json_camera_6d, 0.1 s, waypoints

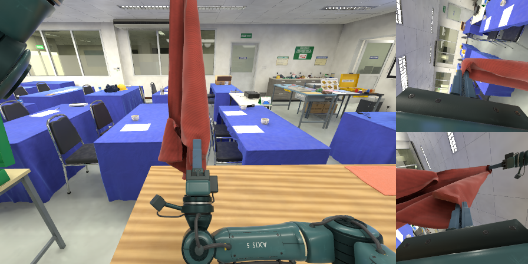R -3 33 400, -1 -90 43, 3 -43 -90, 3. L -49 -365 362, 1 -24 97, -1 97 24, 4. Base. Head 0 24. Camera 1455, 0 -91 -41
{"right": {"position": [-0.003, 0.033, 0.400], "rotation": [-0.999, -0.005, -0.032, 0.031, -0.427, -0.904], "gripper": 0.003}, "left": {"position": [-0.049, -0.365, 0.362], "rotation": [1.000, 0.007, -0.005, -0.005, 0.971, 0.238], "gripper": 0.004}, "base": [0.000, 0.000, 0.000], "head": [0.001, 0.421]}

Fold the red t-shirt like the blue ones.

{"right": {"position": [0.022, 0.019, 0.394], "rotation": [-0.965, -0.075, -0.250, 0.250, -0.546, -0.800], "gripper": 0.000}, "left": {"position": [-0.069, -0.362, 0.380], "rotation": [0.998, 0.028, -0.053, -0.015, 0.973, 0.230], "gripper": 0.000}, "base": [0.000, 0.000, 0.000], "head": [0.001, 0.424]}
